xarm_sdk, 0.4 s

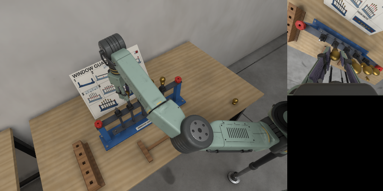R 783 190 299, 0 0 -100, 18 -98 0, 27. Base. Camera 398 461 874, 43 -42 -80, -78 -62 -9
arm.set_servo_cartesian([782.7, 190.4, 299.3, 180.0, 0.0, 10.2])
arm.set_gripper_position(189)
base.move(0.0, 0.0, 0.0)

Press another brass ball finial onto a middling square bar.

arm.set_servo_cartesian([782.8, 189.9, 284.1, 179.9, -0.1, 10.2])
arm.set_gripper_position(0)
